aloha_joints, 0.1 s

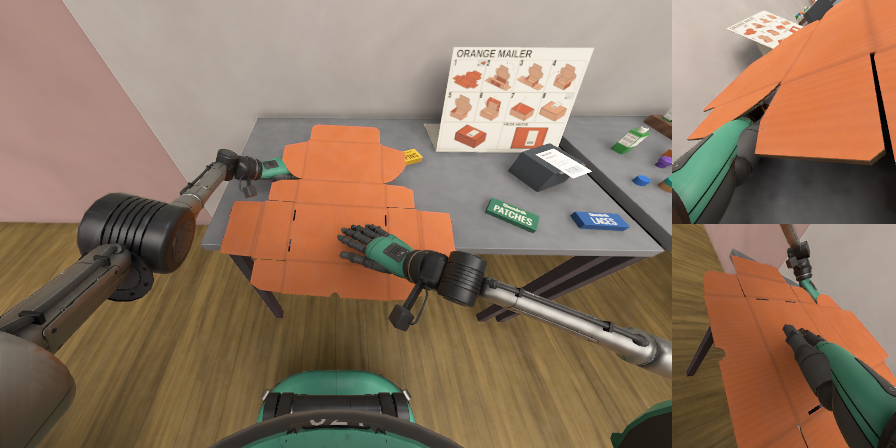R joints 26 61 -53 135 23 -45 32, 385 -78 781, 16 12 -98, 73 65 20, 30, tips 55 104 75, 26 144 97, 4 153 102, -18 144 98, -40 122 85. L joints 70 8 -18 13 82 -58 -95, 704 140 741, 22 -27 -94, -44 83 -35, 30, tips 55 -104 75, 27 -144 97, 4 -153 102, -17 -145 98, -40 -122 85. Torso joints 213. Base. Head 0 43. Camera 151 0 1255, 61 0 -79, 0 -100 0
[1.218, 0.143, -0.312, 0.229, 1.433, -1.011, -1.655, 0.31, 0.055, -0.104, 0.075, 0.027, -0.144, 0.097, 0.004, -0.153, 0.102, -0.017, -0.145, 0.098, -0.040, -0.122, 0.085, 0.455, 1.060, -0.929, 2.357, 0.396, -0.788, 0.560, 0.31, 0.055, 0.104, 0.075, 0.026, 0.144, 0.097, 0.004, 0.153, 0.102, -0.018, 0.144, 0.098, -0.040, 0.122, 0.085, 0.213, 0.000, 0.000, 0.000, 0.001, 0.751]

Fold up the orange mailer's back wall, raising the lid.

[1.216, 0.144, -0.313, 0.233, 1.432, -1.011, -1.653, 0.30, 0.055, -0.104, 0.075, 0.027, -0.144, 0.097, 0.004, -0.153, 0.102, -0.018, -0.145, 0.097, -0.040, -0.122, 0.085, 0.401, 0.904, -0.910, 2.327, 0.184, -0.930, 0.706, 0.31, 0.055, 0.104, 0.075, 0.026, 0.144, 0.097, 0.004, 0.153, 0.102, -0.018, 0.145, 0.098, -0.040, 0.122, 0.085, 0.213, 0.000, 0.000, 0.000, 0.001, 0.750]
